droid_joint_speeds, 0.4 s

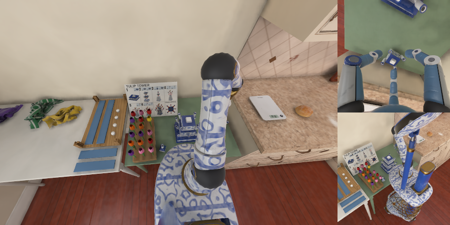R joints -2 37 -42 108 33 49 -52, 439 -227 221, -1 1 -100, 100 -10 -1, 59, tips 0 -37 146, 33 18 146, -32 19 147. Torso joints 594. Base. Camera 11 146 867, 57 -4 -82, -7 -100 0

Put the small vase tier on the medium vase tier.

[0.47, 0.56, 0.15, -0.62, 0.22, 0.10, -0.15, 0.59, 0.000, 0.000, 0.000, 0.000, 0.000, 0.000, 0.000, 0.000, 0.000, -0.003, 0.000, 0.000, 0.000]
